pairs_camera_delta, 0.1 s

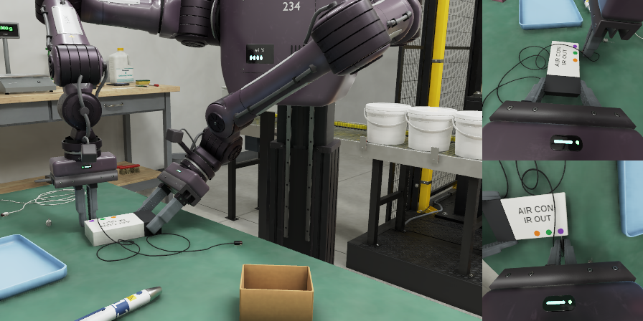R -289 110 893, 0 97 23, -86 11 -49, 7. L -177 112 895, -66 71 -24, -51 -19 84, 64. Base. Camera 332, 1 -97 -23

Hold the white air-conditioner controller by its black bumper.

R: position x=+3 y=+1 z=-5 rotation rx=-0.6 ry=-0.5 rz=-0.2 grip=-7 | L: position x=+0 y=+0 z=+3 rotation rx=+0.5 ry=+1.1 rz=-0.3 grip=-10 | base forward=+0 left=+0 turn_left=+0.0
